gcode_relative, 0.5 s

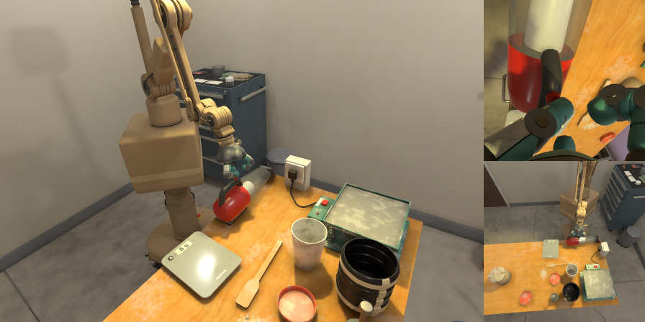R 307 -429 170, 17 -27 -95, 51 -80 32, 27, tips 0 -1 114, 30 17 96, -30 17 96. Camera 234 -1249 721, 10 85 -52, 99 -16 -7

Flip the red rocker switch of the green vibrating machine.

G91 G1 X94.7 Y-31.9 Z14.6 A-1.9 B-1.3 C3.5 S27.8
M100 (thumb) 0.0 0.2 -0.3
